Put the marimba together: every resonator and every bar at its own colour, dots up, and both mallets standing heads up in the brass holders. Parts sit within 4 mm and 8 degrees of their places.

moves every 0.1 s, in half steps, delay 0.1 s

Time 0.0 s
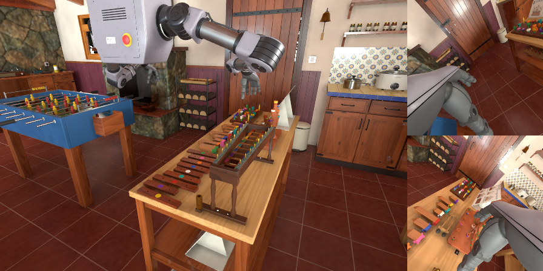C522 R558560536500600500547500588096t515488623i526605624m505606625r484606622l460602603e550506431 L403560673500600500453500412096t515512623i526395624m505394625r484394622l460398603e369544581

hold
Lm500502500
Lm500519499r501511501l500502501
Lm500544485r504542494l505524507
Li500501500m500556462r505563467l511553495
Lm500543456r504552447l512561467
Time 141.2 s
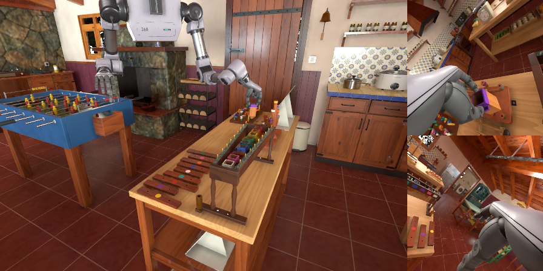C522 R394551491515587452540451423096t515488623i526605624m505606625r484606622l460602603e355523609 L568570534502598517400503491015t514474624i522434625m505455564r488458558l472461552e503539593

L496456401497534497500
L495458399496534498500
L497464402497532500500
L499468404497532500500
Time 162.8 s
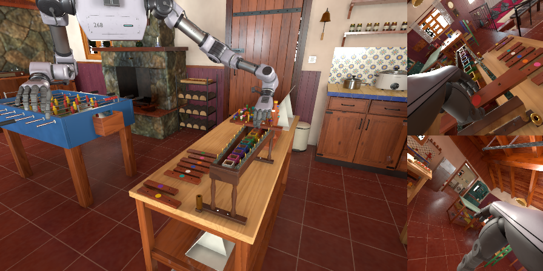C522 R362551426516587453541451423096t515488623i526605624m505606625r484606622l460602603e321523544 L567589498500600499547501588037t515479624i523427626m505427625r488458556l472461552e519507555

L500494500r500501506l500501504
L500484500r500501505l500501505
L490470501r500501505l500501505
L470456500r500501504
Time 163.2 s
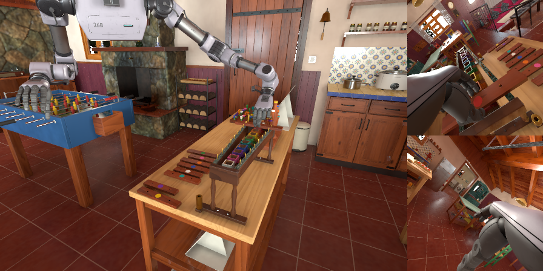C522 R362551426516587453541451423096t515488623i526605624m505606625r484606622l460602603e320523544 L567585498500600499547501589038t515479624i523426626m505427625r489459563l473462557e520504559

L442460499r500501503
L414478495l500500501
L397496494r500500501
L393502495
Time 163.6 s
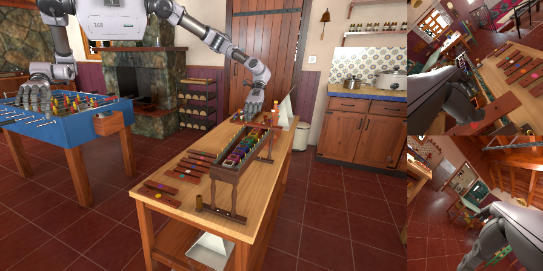C522 R362551426516587453541451423096t515488623i526605624m505606625r484606622l460602603e320523544 L547580497500600500547500588038t515479624i523426626m505427625r489460566l473462559e521492574

L394506494
L397514494
L397526494
L400538494
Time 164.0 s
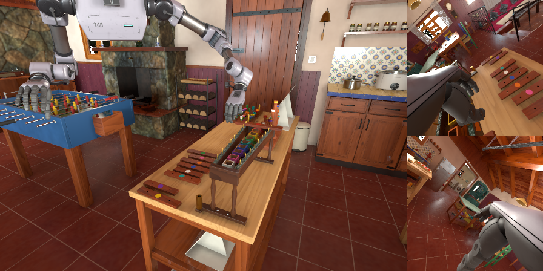C522 R362551426516587453541451423096t515488623i526605624m505606625r484606622l460602603e321523544 L525584496500600500547501588038t515479624i523426626m505427625r489460566l473462559e517492582

L407550493
L417560495
L424572497
L432580497501502499500
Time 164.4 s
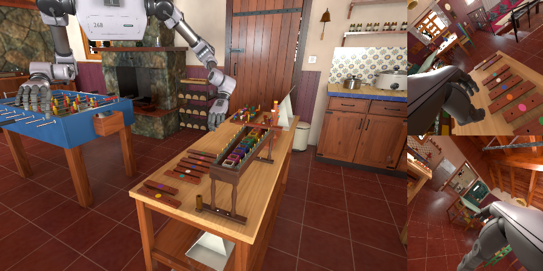C522 R362551426515587453541451423096t515488623i526605624m505606625r484606622l460602603e321523545 L509596495499600499547501588038t515479624i523426626m505427625r489460566l473462559e496514585

L441586495
L446588495
L453588497
L460584498
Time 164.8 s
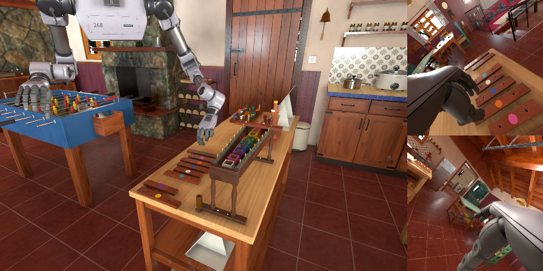C522 R361551426515587453541451423096t515488623i526605624m505606625r484606622l460602603e321523545 L498614495500600500547500588038t515479624i523426626m505427625r489460566l473462559e477529577

L469576499
L484558501
L493544501
L500526500
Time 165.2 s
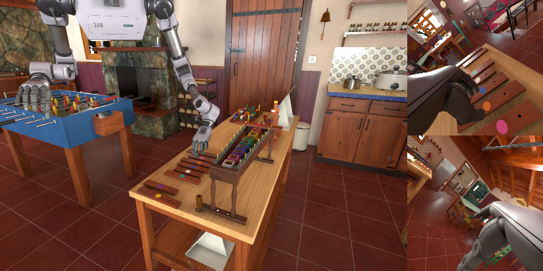C522 R362551426515587453541451423096t515488623i526605624m505606625r484606622l460602603e321523544 L493628495500600500547500588038t515479624i523426626m505427625r489460566l473462559e470534570

L500514500
hold
hold
hold
L503512500
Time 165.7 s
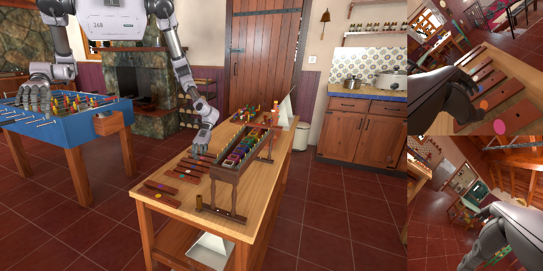C522 R362551426516587453541451423096t515488623i526605624m505606625r484606622l460602603e321523544 L493630495500600500547500588038t515479624i523426626m505427625r489460566l473462559e470535569

L501524501
L501534501500498500500
L501540501
L501534501
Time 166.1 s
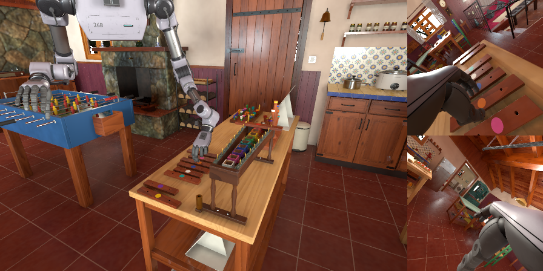C522 R362551426516587453541451423096t515488623i526605624m505606625r484606622l460602603e321523544 L494635495500600500547500588038t515479624i523426626m505427625r489460566l473462559e470536564

L499522499
L500512500
Li500501500
hold
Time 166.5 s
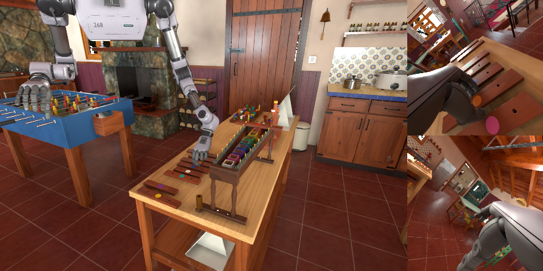C522 R362551426516587453541451423096t515488623i526605624m505606625r484606622l460602603e321523544 L494639495500600500547500588036t515479624i523427626m505429624r489460566l473462559e470537561

Lt500499500i500503499m500500501
Lt500496501i499506500m500503501
Lm500504501
Lt500496500i500505500m500505500
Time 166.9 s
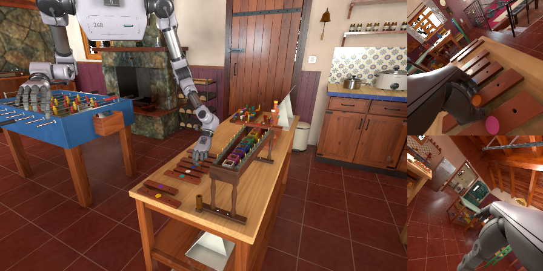C522 R362551426516587453541451423096t515488623i526605624m505606625r484606622l460602603e321523544 L494640495500600500547500588032t515477625i522431626m505430626r489460566l473462559e470537561

Li500502499m500501499
Lt501489497i500505498m500504498r500500498l500500498
Lt502483495i499507498m500506497r500500497
Lt502482495i499509498m500508497l500500497
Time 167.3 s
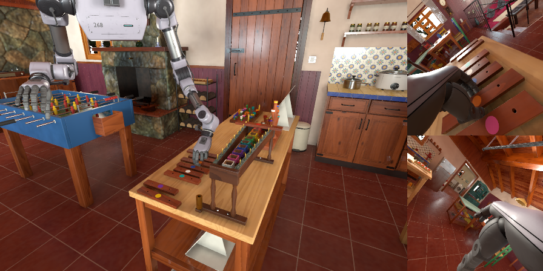C522 R362551426516587453541451423096t515488623i526605624m505606625r484606622l460602603e321523544 L494640495500600500547500588029t515475624i522431625m505431625r489460564l473462558e470537561

Lr500500497
Li499510498r500500497l500500498
Ll500500498
Lr500500497l500500498
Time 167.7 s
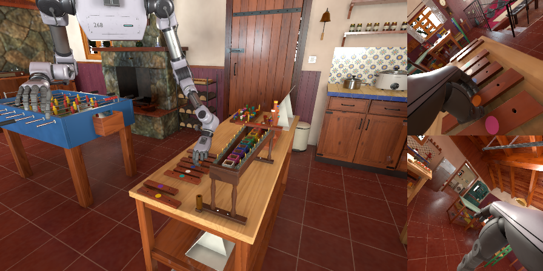C522 R362551426516587453541451423096t515488623i526605624m505606625r484606622l460602603e321523544 L494640495500600500547500588029t515475624i522431625m505431625r489460561l473462555e470537561

hold
L500498500t501483496r500499497l500499498
L500486500
L501470501
L506442500r500499498l500499498
